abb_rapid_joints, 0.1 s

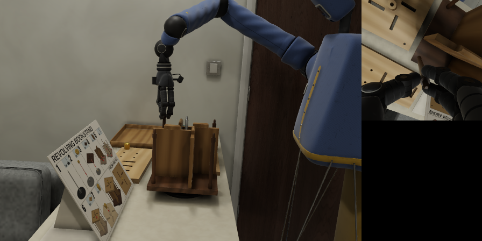R joints 121 13 -115 100 -63 30 57, 731 72 275, -5 7 -100, -50 86 9, 0, tips 0 -13 176, 15 9 177, -15 12 177. Torso joints 654. Base. Camera 460 1403 581, 14 -96 -24, -99 -16 4
MoveAbsJ [121.2,13.3,-115.4,99.6,-63.1,29.7,57.0], vmax, fine, tool0;
g_MoveTo 0.3;
Set_thumb [0.0,-12.7,175.6];
Set_index [15.2,8.5,177.2];
Set_middle [-15.2,11.8,177.4];
Set_torso [654.1];
Set_base [0.0,0.0,0.0];

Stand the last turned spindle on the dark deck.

MoveAbsJ [120.7,13.3,-115.5,99.8,-63.0,29.3,57.1], vmax, fine, tool0;
g_MoveTo 0.0;
Set_thumb [0.0,-5.5,172.8];
Set_index [15.2,4.4,175.7];
Set_middle [-15.2,4.1,174.5];
